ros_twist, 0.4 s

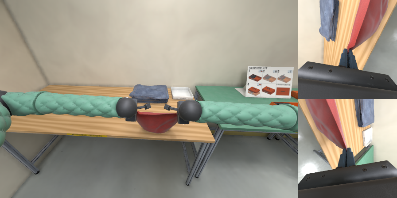R 659 -143 1027, 73 -1 -69, 69 0 73, 2. L 663 114 1026, 72 -1 -69, -69 1 -72, 4. Base. Head 3 33. Camera 151 4 1456, 83 4 -55, 5 -100 0

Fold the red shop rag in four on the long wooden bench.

right_twist: {linear: {x: -0.010, y: -0.002, z: 0.131}, angular: {x: 0.00, y: 0.41, z: 0.00}}
right_gripper: {position: 0.000}
left_twist: {linear: {x: -0.008, y: 0.002, z: 0.129}, angular: {x: 0.00, y: 0.39, z: 0.00}}
left_gripper: {position: 0.000}
cmd_vel: {linear: {x: 0.000, y: 0.000}, angular: {z: 0.000}}
head: {pan: 0.00, tilt: 0.00}
